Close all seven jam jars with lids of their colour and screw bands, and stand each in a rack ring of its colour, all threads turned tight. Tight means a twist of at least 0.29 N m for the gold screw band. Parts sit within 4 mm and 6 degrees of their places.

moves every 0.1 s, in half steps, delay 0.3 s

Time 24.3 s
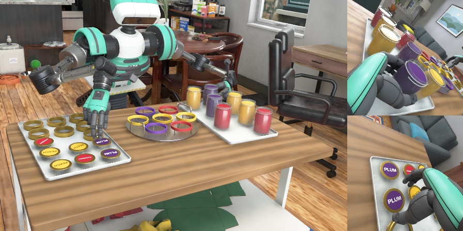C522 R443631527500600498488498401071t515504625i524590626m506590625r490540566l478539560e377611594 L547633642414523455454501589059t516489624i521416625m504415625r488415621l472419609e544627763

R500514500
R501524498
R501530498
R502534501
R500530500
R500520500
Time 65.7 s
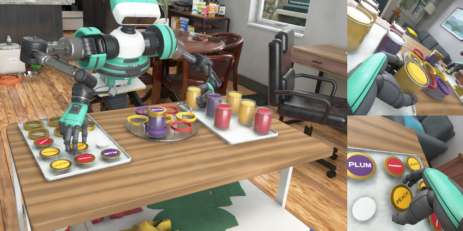C522 R427640516501600500479500402071t515503624i524590625m506590625r490540566l479539559e367583597 L526633631418523448446500584059t515491625i521417626m504416625r488417621l473422610e546627761

Rt500505500i500495500m500495500 Lr500505500l500501500
Rt500504500i500496500m501496500 Ll500500499
Rt500502500i500499500m500499500r500500499
Rr500500498l500500499 Ll500501500
hold
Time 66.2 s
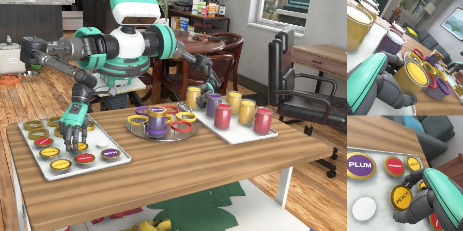C522 R427640516501600500480500402061t515508624i524585625m506584625r490540566l479539559e367583597 L526633631418523448446500584059t515491625i521417626m504416625r488416621l472421610e546627761

Rt500502500i500499500m500499500r500501498l500500498
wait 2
R500496500 L500492500
R501490503 L500486500
R508480514500496500500 L493476500500502500500
R518472531500492500500 L480470502500504500500
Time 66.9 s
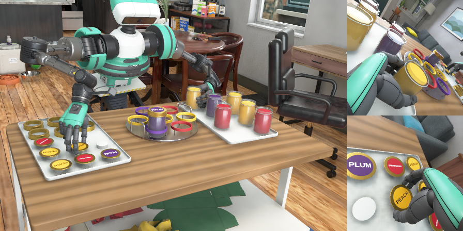C522 R427640516501600500480500402060t515509624i524584625m506584625r490541564l479539557e367583597 L526633631418523448446500584059t515491625i521417626m504416625r487416622l472421609e546627761

R532468554500484500500 L458472499500510500500
R543466575500478500500 L437478498498514499500
R553466588500474500500 L418488498498518499500
R558466596500472500500 L408496499500520500500
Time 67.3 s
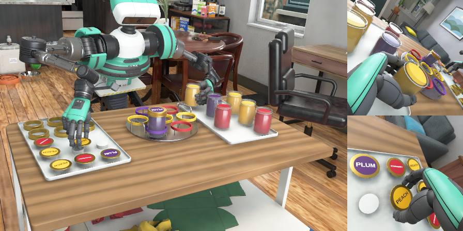C522 R429636520500600500483500401060t515509624i524584625m506584625r490541564l479539557e366583597 L524629631417523449448500585059t514491624i521417626m504416625r487416622l472421609e547625761

R560466600500472500500 L407502498500522500500
R561466601503470499500 L417506497500520500500
R561466601503470499500 L437514498500514500500
R561466601503470499500 L460522500500510500500t504459490
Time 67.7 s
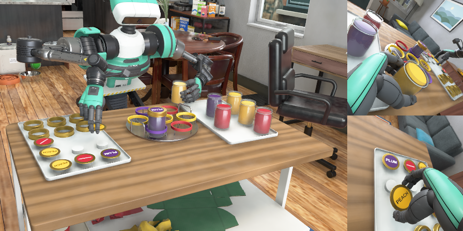C522 R440629538500600499501499400060t515509624i524584625m506584625r490541564l479539557e362584600 L507627631411523460459500591059t514491624i521417626m504416625r487416622l472421609e548626757

R561466601502472501500e513478494 L480526502
R561466601502470501500e521468492 L492526502
R560466600500470500500 L500518500
R560466600501470498500 L502508501
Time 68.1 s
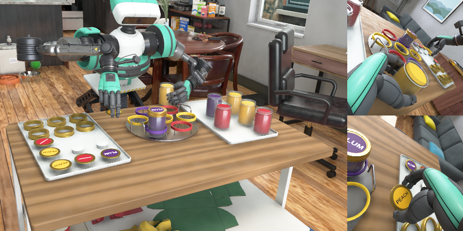C522 R452623558501600499522499402060t515509624i524584625m506584625r490541564l479539557e362583600 L496630631408523469468500595059t514491625i521417626m504416625r487416622l472421609e547632752

R560472600503472499500
R561478601503472499500e548462488
R563486602502470501500e548460488
R563492602500470500500e556458490
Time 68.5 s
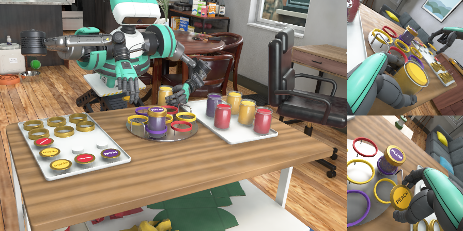C522 R464616578501600499541499409060t515509624i524584625m506584625r490541564l479539557e367576598 L495633631408523469469501595059t515491625i521417626m504416625r487416622l473421609e545634752

R563496602501470498500e560462491
R563498602501472498500e573462494
R562500604501472498500e576464496
R560500602500472500500e581466499
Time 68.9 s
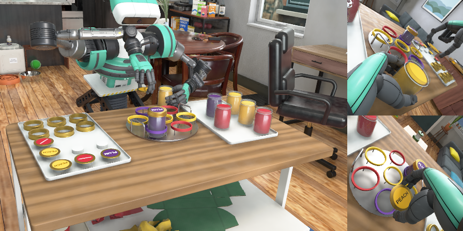C522 R477614598500600499559499419060t515509624i524584625m506584625r490541564l479539557e378568596 L495634631408524469469501595059t516491625i521417626m504416625r487416622l473421609e546633752

R557498596501472498500e578470504
R552498585503476499500e573474508
R538500562503482499500
R526500540500488500500
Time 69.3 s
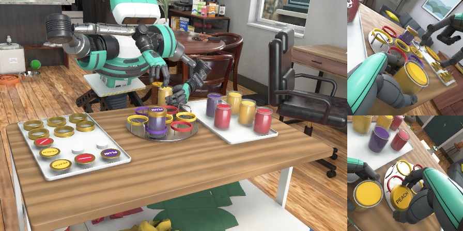C522 R489614619500600499574499432060t515509624i524584625m506584625r490541564l479539557e393561595 L495634632408524469469501595059t516491625i521417626m504416625r487416622l473421609e546634752

R513498517
Lt501458490i499523496m501513498l498501500
R500500500
R500500500
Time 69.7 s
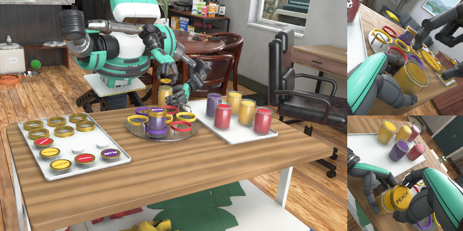C522 R496613631500600499581499441060t515509624i524584625m506584625r490541564l479539557e405557596 L495634632408524469469501595059t516491625i521417626m504416625r487417622l473421609e546634752

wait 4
R501500498
hold
hold
hold
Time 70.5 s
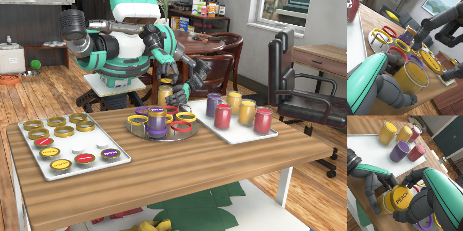C522 R496614631501600499581499441060t515509624i524584625m506584625r490541564l479539557e406557596 L495633632408524469469501595059t515491625i521417625m504416625r487416622l473422609e546634752

R502504501
R501510503
R499520502
R499526502499498502500
R500528500
R502524501
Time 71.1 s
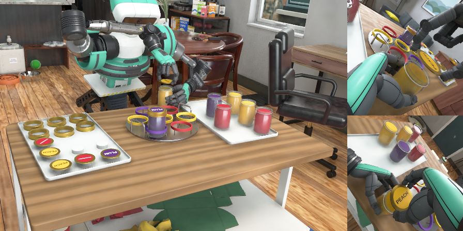C522 R496615631501600499581499441060t515509624i524584625m506584625r490541564l479539557e407557596 L495633632408524469469501595059t515491625i521417625m504416625r487416622l473422609e546634752

R500518500
R500510500
Rt500501500
R500502500t500499500i500501500m500501500 Ll497500500
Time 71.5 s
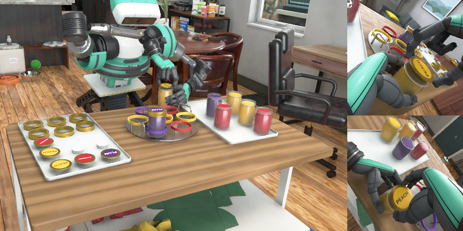C522 R496620631500600499581499442060t515509624i524584625m506584625r490541564l479539557e408559595 L495633631408524469469501595059t515491625i521417625m504416625r487416622l473422609e546634752

Rt500498500i500502500m500502500
Rt500498500i500503500m500503500
Rt500497500i500503500m500504500
Rt500496500i500504500m500505500r500500501l500500501
